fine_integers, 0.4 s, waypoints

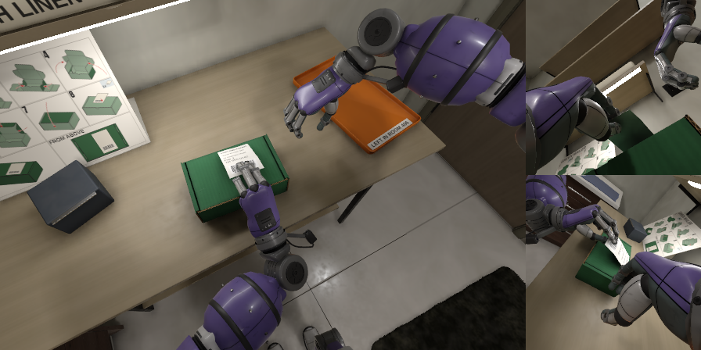R 519 -174 1026, 0 1 -100, 10 99 1, 37, tips 15 21 124, 21 72 126, 4 73 125, -13 73 121. L 482 -4 1018, 98 7 -16, -16 -1 -99, 0, tips 15 -40 123, 24 -50 125, 6 -53 125, -10 -43 56. Base. Camera 213 61 1500, 44 -17 -88, -39 -92 -1
51872,-17410,102550,1567,31372,232,3673,1473,2072,12434,2116,7234,12568,381,7255,12519,-1266,7312,12112,48248,-362,101816,-13677,12693,-10786,0,1492,-4040,12348,2366,-5037,12516,610,-5282,12511,-1018,-4282,5589,0,0,0

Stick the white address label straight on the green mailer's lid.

51865,-17391,102560,1568,31372,236,3670,1471,2081,12434,2109,7279,12521,384,7263,12495,-1261,7359,12103,48178,-298,100734,-15378,14059,-9524,0,1619,-4915,12042,2181,-4387,12244,583,-4924,12349,-1013,-4201,5635,4,-9,0
